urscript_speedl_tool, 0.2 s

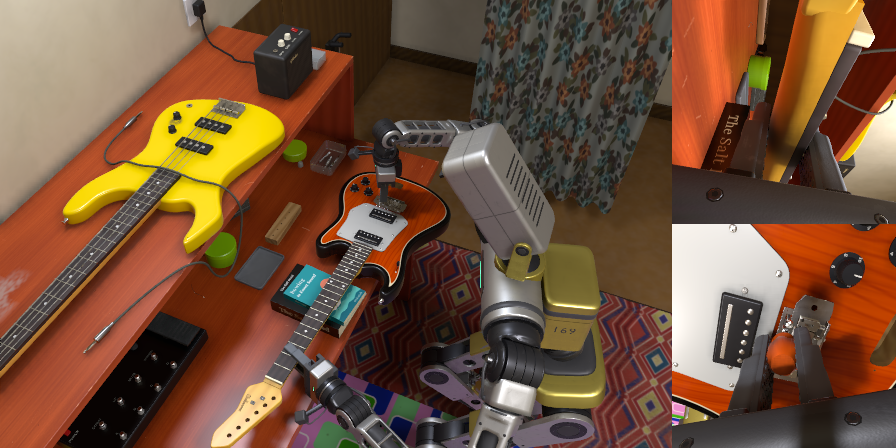R 95 1268 1293, -2 100 -5, -4 5 100, 17. L -140 1283 800, -68 1 73, 3 -100 5, 22. Base. Camera 1368, -2 73 68, 100 3 0

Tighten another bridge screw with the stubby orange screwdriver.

speedl(in_tool([-0.001, 0.006, 0.013, 0.01, -0.03, 1.72]), a=5) # right
rq_move(232) # right
speedl(in_tool([0.000, 0.000, 0.000, 0.00, 0.00, 0.00]), a=5) # left
rq_move(255) # left
set_base([0.000, 0.000, 0.00])
